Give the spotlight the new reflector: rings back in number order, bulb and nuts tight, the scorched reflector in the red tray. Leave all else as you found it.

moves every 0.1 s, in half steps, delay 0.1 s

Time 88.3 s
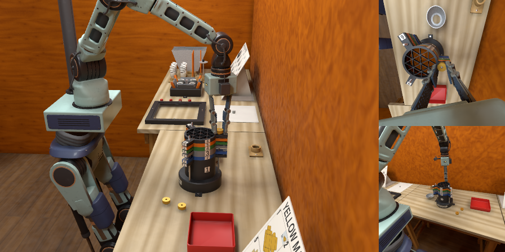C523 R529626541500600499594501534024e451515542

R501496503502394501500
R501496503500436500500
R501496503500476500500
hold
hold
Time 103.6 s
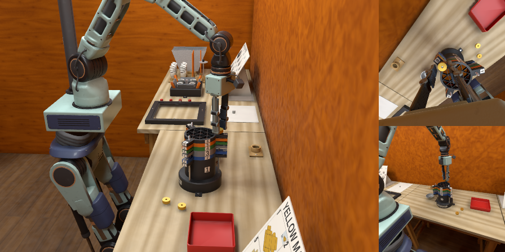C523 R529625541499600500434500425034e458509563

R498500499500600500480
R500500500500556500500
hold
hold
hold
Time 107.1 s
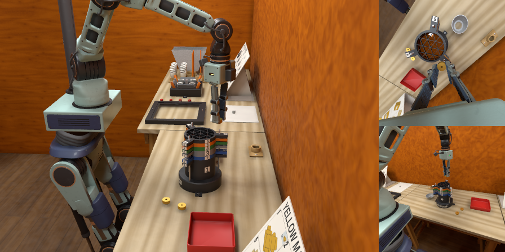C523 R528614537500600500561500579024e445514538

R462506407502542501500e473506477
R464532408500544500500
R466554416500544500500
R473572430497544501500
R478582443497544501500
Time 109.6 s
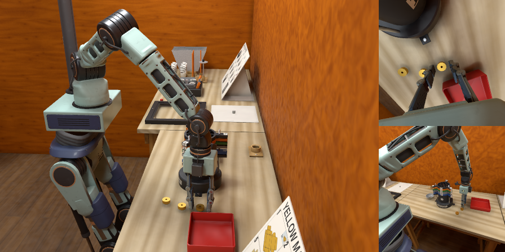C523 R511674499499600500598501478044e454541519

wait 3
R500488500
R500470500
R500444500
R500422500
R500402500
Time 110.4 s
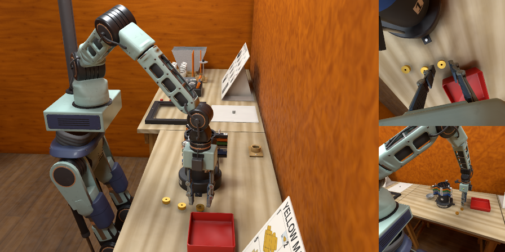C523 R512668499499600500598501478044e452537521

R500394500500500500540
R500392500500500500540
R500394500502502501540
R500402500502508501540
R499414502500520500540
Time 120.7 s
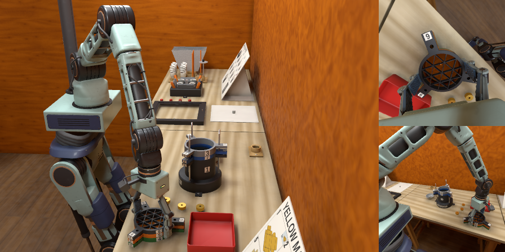C523 R476676475499600500421499562108e453536522

hold
hold
hold
hold
hold
R500488500
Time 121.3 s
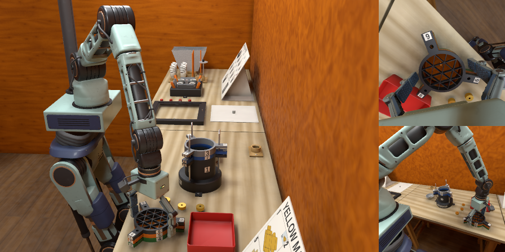C523 R476676474499600500421499562138e453536522

R499474502
R500456504
R505442509
R515430525
R525428547
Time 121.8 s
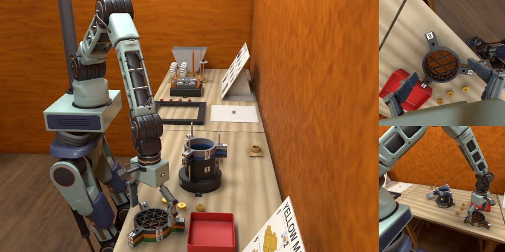C523 R476666476499600500421500562138e451530526

R533432562
R537434568
R539436573
R539440573e491458558
R540442576502498501500
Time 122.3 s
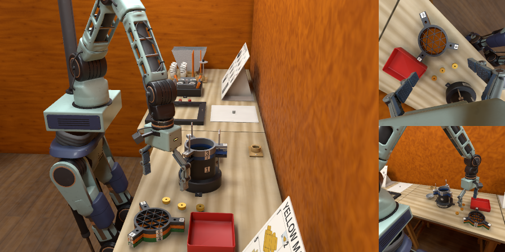C523 R486647493499600500421500562138e451515542

R540444576
R544446580
R544450580
R542452579
R543454582
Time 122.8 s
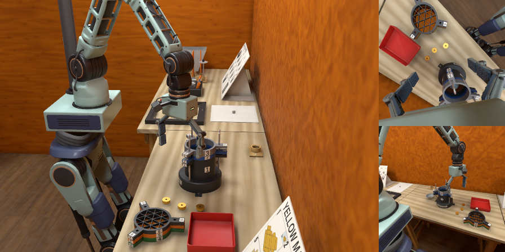C523 R498632514499600500421500561138e449506558

R543458582
R545462583
R542472579
R540486571
R527508550
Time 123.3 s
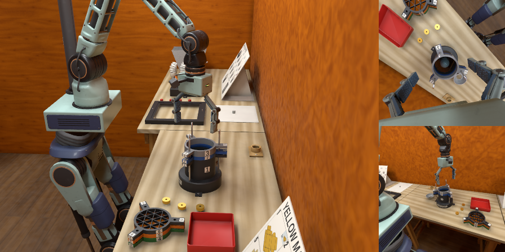C523 R509623536499600500421500561138e447501570

R516530527
R507550510
R501558503
R500548500
R498532499
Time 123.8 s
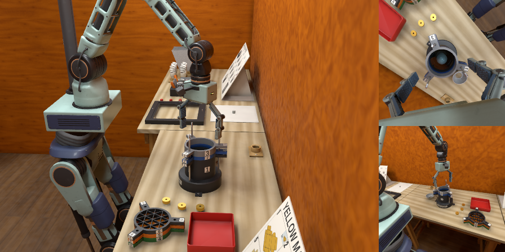C523 R512633542499600500421499561138e453504571

R498516499
hold
hold
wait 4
R500508500
R502518501
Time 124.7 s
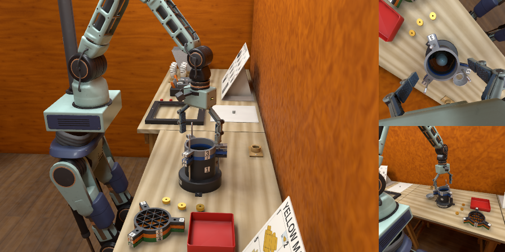C523 R512636542499600500421499561138e455506570

R502530501
R500540500
R500544500e519516482
R500542500
R500534500
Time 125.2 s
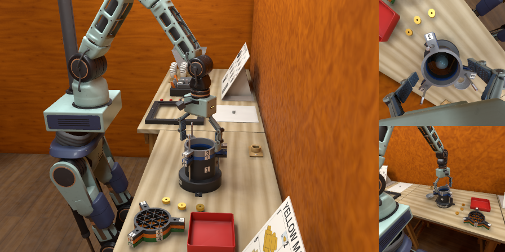C523 R513645542499600500421499561138e460509567

R500522500
R500510500
hold
hold
R500500500501500498460
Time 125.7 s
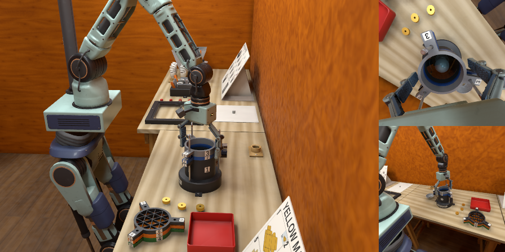C523 R512650542499600500421499561138e463512565

R500500500500500500460
R500500500500500500460
R500500500500500500460
R500500500500500500460
R500500500500500500460
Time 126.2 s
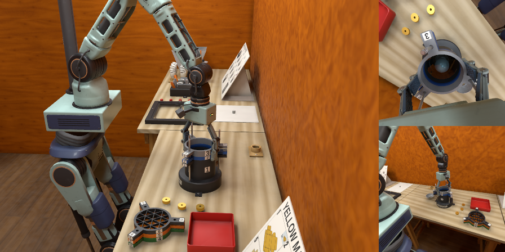C523 R512650542500600500421500561107e463512565

R500500500500500500490
R500500500500500500490
R500500500500500500490
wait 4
R500488500
R500472500
R500450500
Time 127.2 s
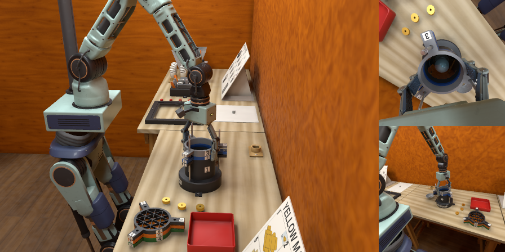C523 R512649542499600500421499561107e462511565

R500434500
R500426500
R500428500
R501428498
R500428500
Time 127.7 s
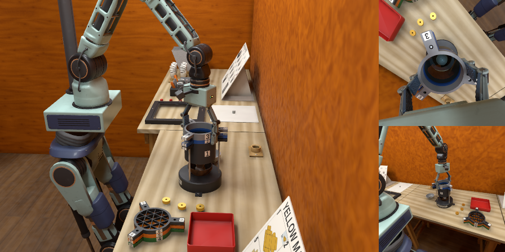C523 R512633542500600500421500561107e453504570

R500428500
R500428500
R500430500
R503428499
R504434497
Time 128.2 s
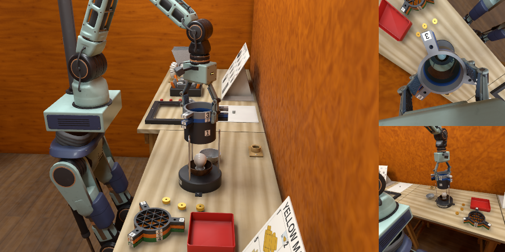C523 R513613542500600500421500561107e444499574

R509444491
R525452479
R540464466
R551474457
R552484454
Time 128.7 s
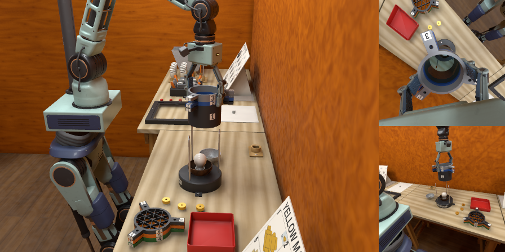C523 R518599537499600500421499561107e444499573

R552496454
R554504455
R554516455
R551524457
R545532461
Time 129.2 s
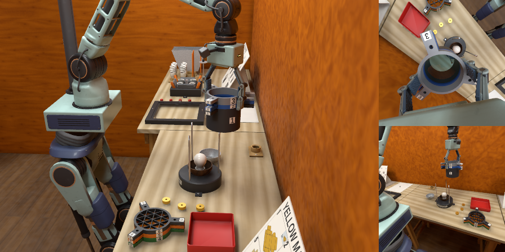C523 R532599525499600501421499561107e458508566

R543540465e539540468
R539548468
R534552470
R530556474
R525560479
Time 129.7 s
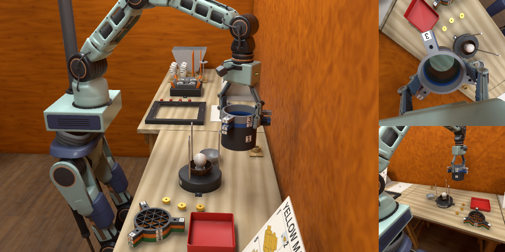C523 R543611515499600501421499561107e469520557

R520564481
R518566484
R515566487
R512568488
R509568491
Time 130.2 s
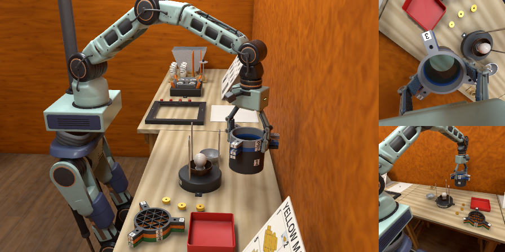C523 R549628510499600500421499561107e477531553

R508566493
R507566494
R506568496
R503570499
R501564498
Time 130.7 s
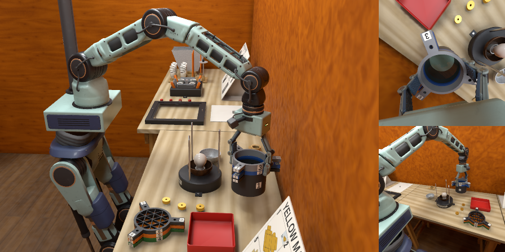C523 R551647508499600500421499561107e482542550

R500550500
R500532500
R500518500
R500512500
R500506500
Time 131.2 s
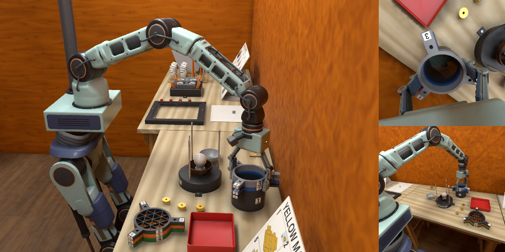C523 R551660508499600500421499561107e485548548

hold
hold
R499504502498502499531
R499502502
R500502500500500500500
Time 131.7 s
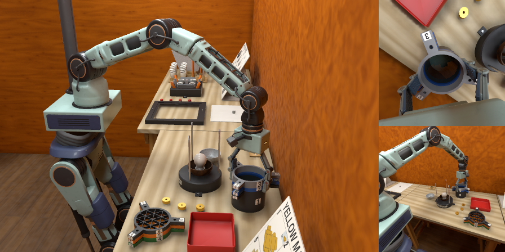C523 R551660508500600499421500562109e485548548

hold
hold
hold
hold
hold
R500488500
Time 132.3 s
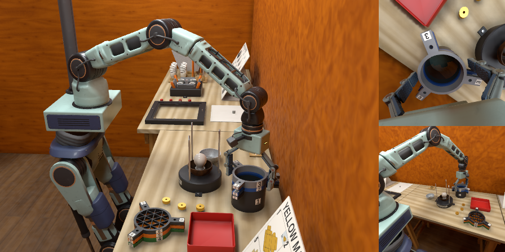C523 R551660508500600500421500561138e485548548

R500472500
R499448502e485470500
R496426503500504500500
R490408507500514500500
R484402515500526500460
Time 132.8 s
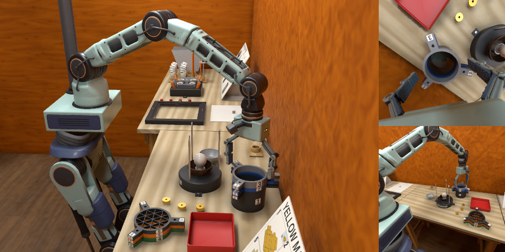C523 R551647508500600499423500563138e482542549

R472404527500534500460
R459410536501538503460
R448420546501538503460
R441432552502538501460
R434444557500538500460
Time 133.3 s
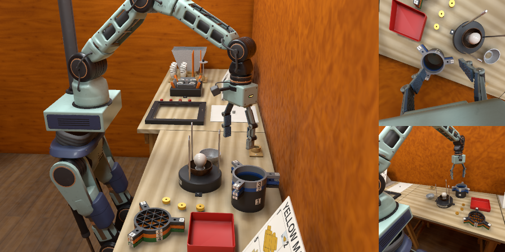C523 R541623518500600499447501585092e472522559

R427458561501538503470
R423472566501538503500
R422484567501536503500
R425504566501534503500
R436524556501530503500
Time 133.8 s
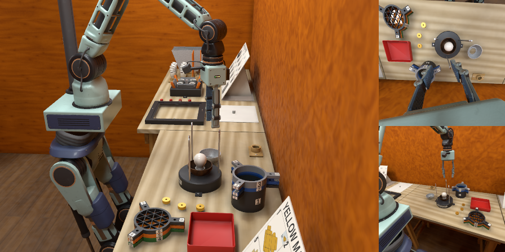C523 R521615535500600499480501598055e455504573

R458546538501520503500
R481560518
R493576506
R499582502500500500500
R500584500e541528479
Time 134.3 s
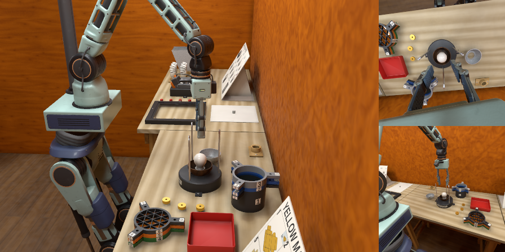C523 R513630542499600500492500600055e453503577

R498586499
R500582500
R501576503
R499558502
R501534498
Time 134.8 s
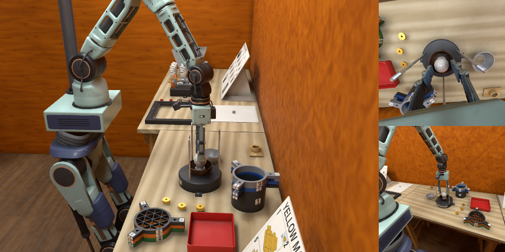C523 R513652542499600499492501600055e465512572

R501516498
R500504500
hold
R500498500500500500485
R500500500
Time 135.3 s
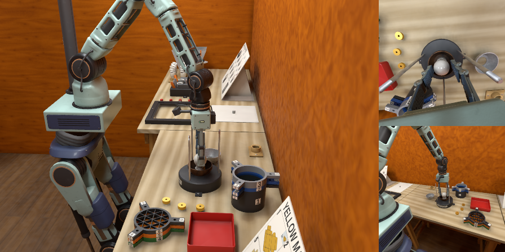C523 R513655542500600499492501600055e468514571

hold
hold
hold
hold
R499500502500500500494
hold
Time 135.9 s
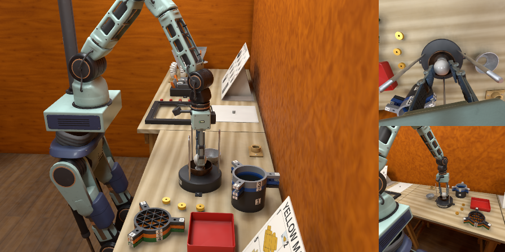C523 R513655542499600499492501600043e468514571

hold
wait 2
R500500500502454501500
R500500500502406501500
R500498500500386500500
R500498500502386501500e481498456
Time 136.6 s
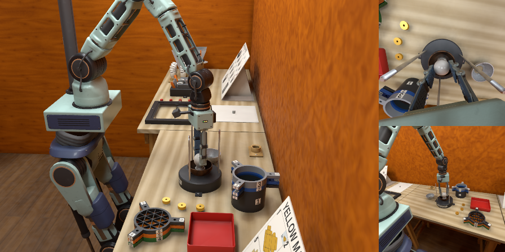C523 R513655542499600499459500591043e467514568

R500498500502388501500
R500498500503388499500
R500498500502388501500
R500498500502386501500
R500498500502388501500
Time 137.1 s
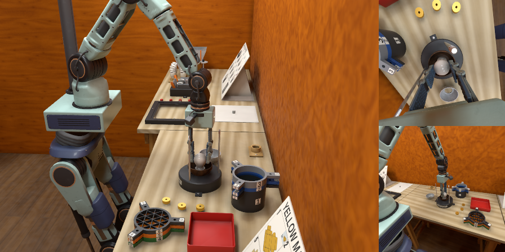C523 R513655542500600499400500507043e462514558

R500498500500388500500e483508457
R500498500500388500500
R500498500500386500500
R502498501500384500500
R502498501499386502500
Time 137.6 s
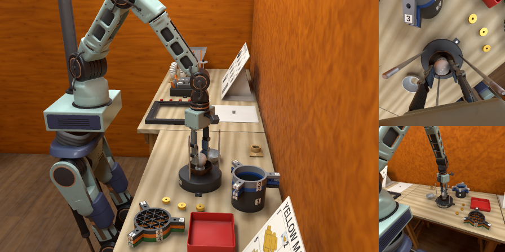C523 R512655542500600500445500417043e458516547

R502498501499388502500e484516459
R502498501500388500500
R502498501500386500500
R502498501500386500500
R502498501501386498500
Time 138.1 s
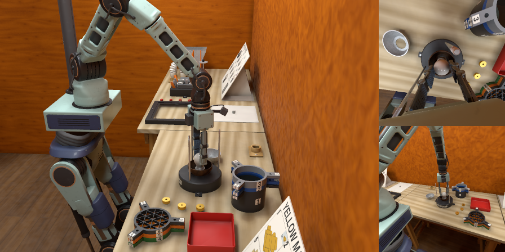C523 R512655542499600500546501411043e453520537

R502498501501386498500e479522459
R501498503501388498500
R501498503500386500500
R501498503501386498500e482528463
R501498503501388498500
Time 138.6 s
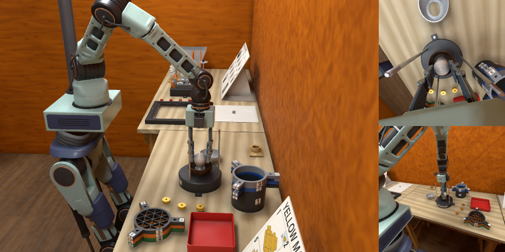C523 R513655542499600500600501498043e449526527

R501498503500388500500
R501498503500394500500e482530467
R502498501502434501500
R502498501502476501500
hold
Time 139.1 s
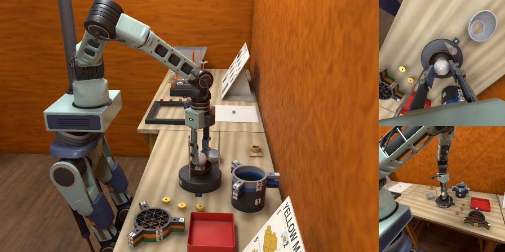C523 R513654542499600500562501578043e445534519

hold
R501498503501500498512
R501500503501510498500
R501500503500552500500
R497502501500594500500
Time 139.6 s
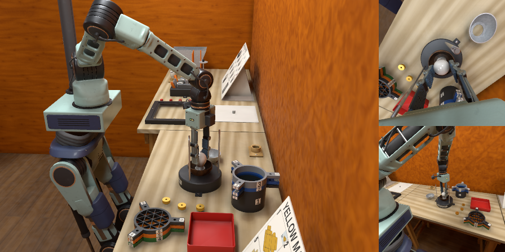C523 R513654542500600500562500578050e445534519

R498500499500614500500
R498500499500620500500e513472533
R498500499500618500500
R497502501502620501500
R499500502502618501500
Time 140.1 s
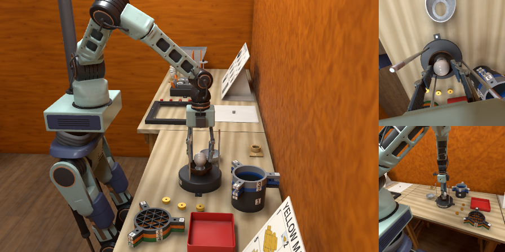C523 R513655542500600500599500489055e449526527

R500500500500618500500
R500498500500620500500e518478537
R500500500500620500500
R501500498500618500500
R500500500500618500500
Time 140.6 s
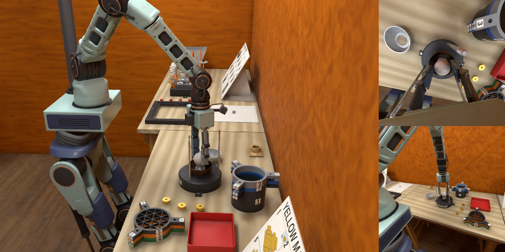C523 R513654542500600500534500406055e454519538

R500498500500618500500e515488538
R500500500500618500500
R500500500500618500500
R499500502500616500500
R500500500500620500500
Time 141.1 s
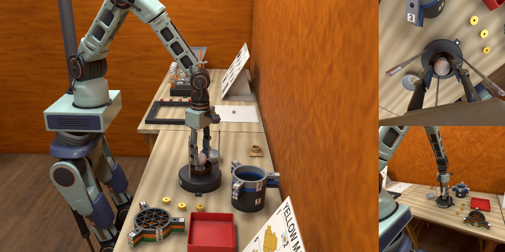C523 R513654542500600500431500428055e458515549

R500500500500610500484e514494531
R500498500500568500500
R498498499500518500500
R498498499500454500500
R500498500500404500500
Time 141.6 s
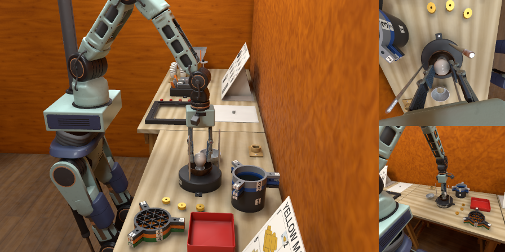C523 R513654542500600500400500493044e461514556

R500498500500384500500
R500498500500382500494
R500498500500382500500e481512456
R502498501500380500500
R502498501500382500500
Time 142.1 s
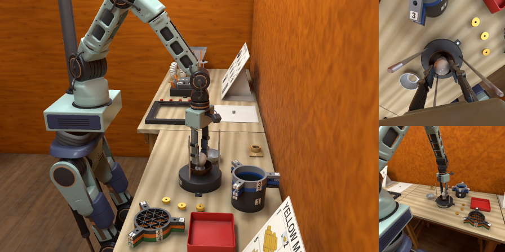C523 R512654542500600500453500412044e457516546

R502498501500382500500
R502498501500380500500e482520458
R502498501500382500500
R501498503500380500500
R501498503501380498500e480524458
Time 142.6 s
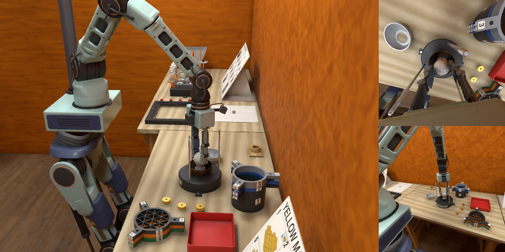C523 R512654542499600500558501418044e452521535

R501498503501380498500
R501498503501382498500
R501498503500382500500e481530460
R501498503500382500500
R501498503502382501500
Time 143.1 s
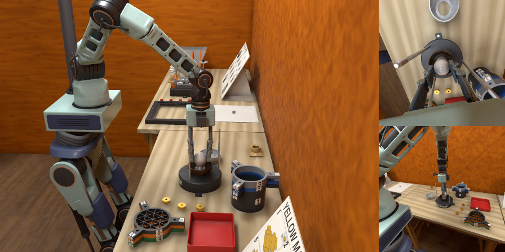C523 R513654542499600499599501517044e448528525

R501498503502388501500
R501498503502430501500
hold
R499498502500496500500
hold
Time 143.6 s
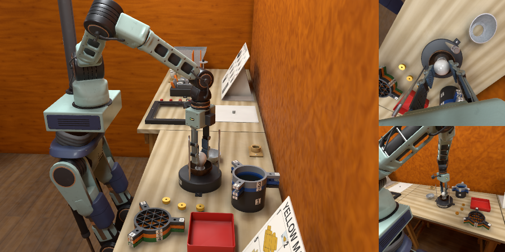C523 R513654542499600500560501580044e445533519

R499498502500500500511
hold
hold
R500500500500502500500
R500500500500510500500e499502497
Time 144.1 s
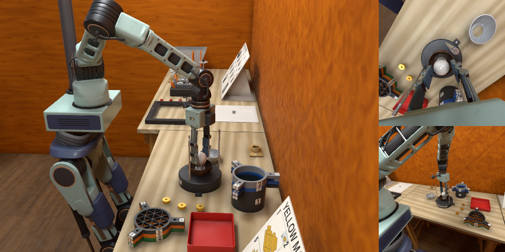C523 R513653543499600500560501580055e445533519

R500500500500550500500e503490508
R498500499500594500500
R500500500500616500500
R500500500501620498500e513470533
R500500500500620500500
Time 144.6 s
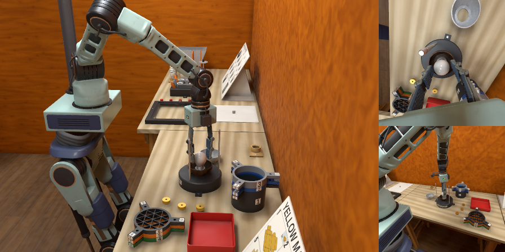C523 R513654543499600500594501534055e447529524

R497500501500618500500
R500500500500620500500
R500500500500620500500e514478537
R500500500500620500500
R500500500500620500500
